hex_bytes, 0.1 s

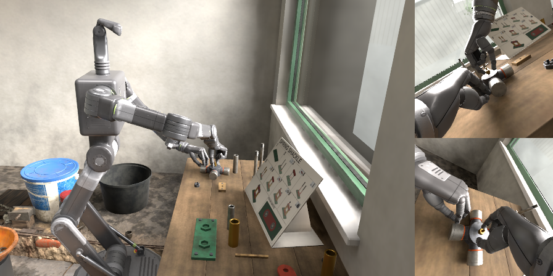R 57 676 1550, 0 100 -1, 52 1 85, 13, tips 15 27 124, 15 66 126, 6 44 74, -10 41 65, -22 40 58. L 0 715 1600, 46 83 -32, -83 53 19, 0, tips 14 -40 123, 23 -49 125, 6 -49 125, -10 -41 60, -21 -40 54. Base. Camera 739, 1 33 94, 100 -3 0

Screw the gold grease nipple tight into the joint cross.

7F58077F88057F368EDD8800800800800800800800800800800800800800800800800800800800800800FFF800800800800800800800800800800800800800800800800800800
